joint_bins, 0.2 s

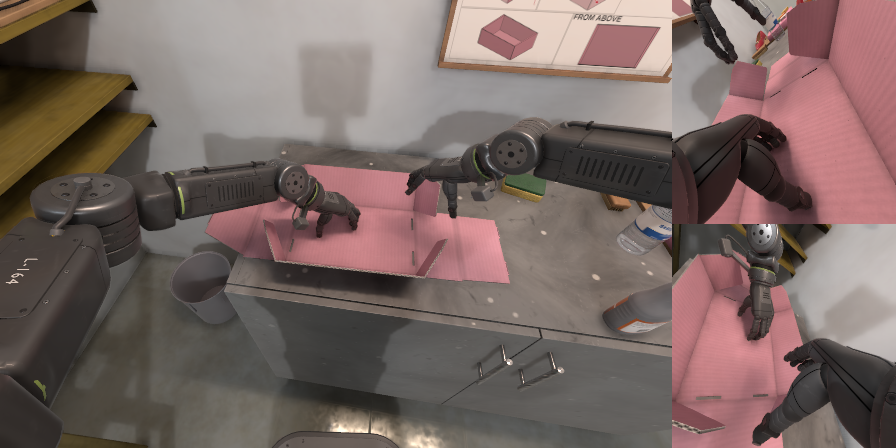R joints 96 51 -112 97 98 -36 -8, 553 -176 927, 0 0 -100, 65 76 0, 81, tips 12 -11 103, 18 88 104, 4 90 105, -10 90 102, -24 88 86. L joints 75 22 -102 70 103 -35 -33, 566 12 814, 0 -1 -100, -33 94 -1, 70, tips 13 3 104, 18 -80 106, 4 -79 104, -11 -82 102, -24 -82 89. Torso joints 717. Base. Head 2 51. Camera 123 2 1381, 63 2 -78, 3 -100 0

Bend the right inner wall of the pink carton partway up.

128 128 128 128 128 128 128 255 128 128 128 128 128 128 128 128 128 128 128 128 128 128 128 128 128 128 128 128 128 128 214 128 128 128 128 128 128 128 128 128 128 128 128 128 128 128 128 128 128 128 128 128
